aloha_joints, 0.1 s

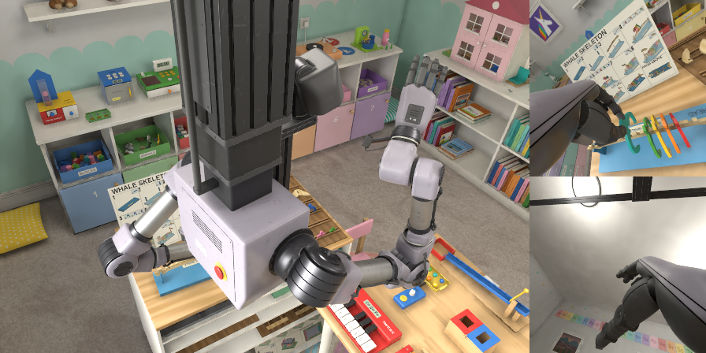R joints 57 6 132 -152 57 -170, 461 -76 909, 87 49 4, -3 -3 100, 96, tips 15 -12 123, 26 105 124, 5 106 125, -16 106 122, -40 102 103. L joints -57 7 130 -36 -81 107, 81 404 170, 0 4 -100, 6 -100 -4, 1, tips 14 -35 124, 21 -58 125, 5 -45 63, -12 -43 56, -28 -40 51. Torso joints 633. Base. Camera -400 -594 1388, 48 60 -64, 79 -61 2
[-0.990, 0.120, 2.261, -0.622, -1.419, 1.872, 0.01, 0.014, -0.035, 0.124, 0.021, -0.058, 0.125, 0.005, -0.045, 0.063, -0.012, -0.043, 0.056, -0.028, -0.040, 0.051, 1.001, 0.101, 2.300, -2.650, 1.000, -2.965, 1.00, 0.015, -0.012, 0.123, 0.026, 0.105, 0.124, 0.005, 0.106, 0.125, -0.016, 0.106, 0.122, -0.040, 0.102, 0.103, 0.633, 0.000, 0.000, 0.000]

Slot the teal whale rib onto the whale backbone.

[-0.971, 0.113, 2.260, -0.611, -1.446, 1.885, 0.00, 0.017, -0.045, 0.121, 0.020, -0.048, 0.121, 0.005, -0.045, 0.063, -0.012, -0.043, 0.056, -0.027, -0.039, 0.051, 1.001, 0.102, 2.300, -2.649, 1.000, -2.964, 1.00, 0.015, -0.012, 0.123, 0.026, 0.105, 0.124, 0.005, 0.106, 0.125, -0.016, 0.106, 0.122, -0.040, 0.102, 0.103, 0.633, 0.000, 0.000, 0.000]
